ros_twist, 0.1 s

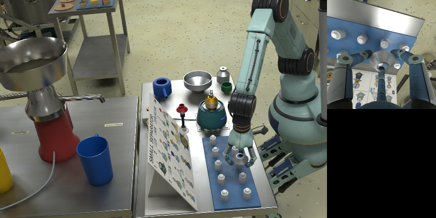R 264 368 120, 0 0 -100, 30 95 0, 49, tips 0 -33 147, 28 16 147, -28 16 147. Base. Camera 488 1333 1063, 3 -82 -58, -100 2 -9

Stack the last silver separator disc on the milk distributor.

twist: {linear: {x: 0.038, y: -0.228, z: 0.054}, angular: {x: 0.00, y: 0.00, z: -0.14}}
gripper: {position: 0.049}
thumb: {thumb_x: 0.000, thumb_y: 0.000, thumb_z: 0.000}
index: {index_x: 0.000, index_y: 0.000, index_z: 0.000}
middle: {middle_x: 0.000, middle_y: 0.000, middle_z: 0.000}
cmd_vel: {linear: {x: 0.000, y: 0.000}, angular: {z: 0.00}}
